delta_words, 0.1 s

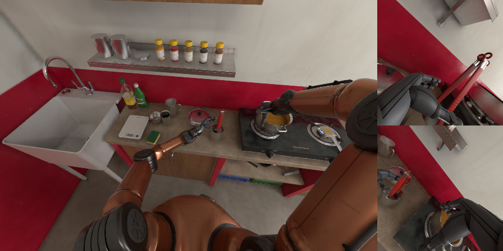R 346 490 449, 0 100 0, 14 0 99, 81, tips 13 -10 103, 18 89 104, 3 90 105, -11 90 102. L 176 685 571, 100 -1 -5, -5 0 -100, 81, tips 13 10 103, 18 -88 105, 4 -89 105, -10 -90 102. Camera 1616, 0 78 63, 100 0 0

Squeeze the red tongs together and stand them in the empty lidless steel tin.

R right 0 L left 26 up 14 near 13 close 1t500501500i500499499m500499500r500500500
